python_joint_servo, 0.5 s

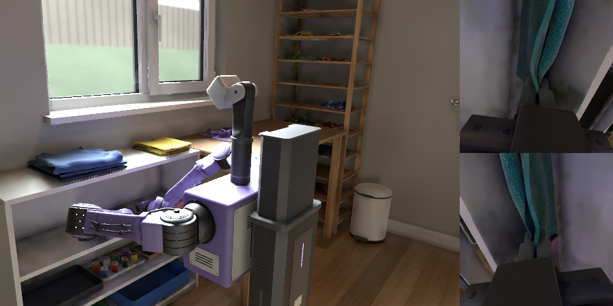R joints 103 17 45 88 -139 -59 45, 689 -102 528, 87 -2 -49, 49 -1 87, 8. L joints 88 24 66 86 -144 -63 28, 692 81 529, 87 -2 -49, -49 1 -87, 9. Torso joints 380. Base. Camera -558 876 1243, 58 -78 -25, -80 -60 3
right.servo_j([1.789, 0.302, 0.789, 1.541, -2.427, -1.030, 0.777])
right.gripper.move(0.008)
left.servo_j([1.540, 0.420, 1.143, 1.505, -2.511, -1.105, 0.497])
left.gripper.move(0.009)
torso.move(0.380)
base.move(0.000, 0.000, 0.000)

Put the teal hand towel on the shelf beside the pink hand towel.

right.servo_j([1.817, 0.310, 0.787, 1.562, -2.368, -1.005, 0.735])
right.gripper.move(0.030)
left.servo_j([1.560, 0.428, 1.143, 1.527, -2.446, -1.107, 0.463])
left.gripper.move(0.030)
